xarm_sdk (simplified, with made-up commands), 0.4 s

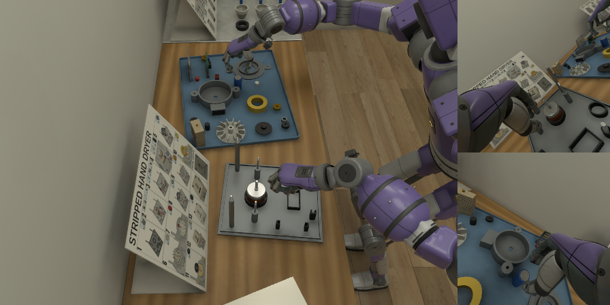R 590 -340 96, 0 0 -100, 99 -16 0, 41, tips 15 19 124, 24 75 125, 6 75 125, -10 40 66. L 481 202 133, 24 -9 -97, -91 33 -26, 12, tips 15 -33 125, 23 -60 126, 6 -61 125, -10 -40 66. Base. Camera 615 801 1027, 1 -63 -78, -100 0 -1
right.set_servo_cartesian([590.1, -339.6, 95.6, -180.0, 0.0, 80.8])
right.set_gripper_position(364)
right.move_thumb(15.1, 18.8, 123.9)
right.move_index(24.1, 74.7, 125.2)
right.move_middle(6.5, 75.1, 125.4)
right.move_ring(-9.8, 40.3, 65.6)
left.set_servo_cartesian([480.7, 202.0, 133.2, -164.9, 0.0, -110.1])
left.set_gripper_position(109)
left.move_thumb(14.7, -33.1, 124.6)
left.move_index(23.5, -60.3, 125.7)
left.move_middle(6.3, -60.6, 125.0)
left.move_ring(-10.1, -40.2, 66.5)
base.move(0.0, 0.0, 0.0)

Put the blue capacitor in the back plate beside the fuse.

right.set_servo_cartesian([590.6, -339.0, 68.2, -180.2, 0.1, 80.6])
right.set_gripper_position(365)
right.move_thumb(14.7, 19.3, 123.9)
right.move_index(24.0, 74.3, 125.2)
right.move_middle(6.4, 74.6, 125.3)
right.move_ring(-9.8, 40.5, 65.3)
left.set_gripper_position(111)
left.move_thumb(15.1, -32.6, 124.4)
left.move_index(23.4, -59.6, 125.1)
left.move_middle(6.4, -60.6, 125.2)
left.move_ring(-9.6, -40.2, 66.3)
